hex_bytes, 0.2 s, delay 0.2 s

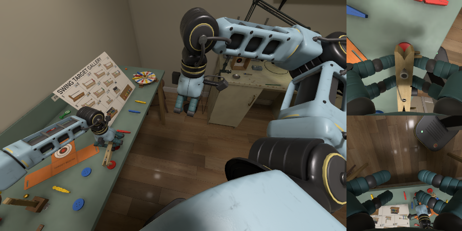R 49 303 283, 0 100 0, -31 0 -95, 35, tips 19 -26 110, 19 26 110, -19 26 110, -19 -26 110. L -305 577 293, 0 100 1, 100 0 6, 16, tips 19 16 109, 19 -16 109, -19 -16 108, -19 16 109. Base. Head -32 50. Camera 620, 0 77 64, 100 0 0

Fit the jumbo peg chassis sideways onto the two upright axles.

800800800800800800AF080080080080080080080080080080080080080280082D800800800FBF800800800800800800800800800800800800800800800800800
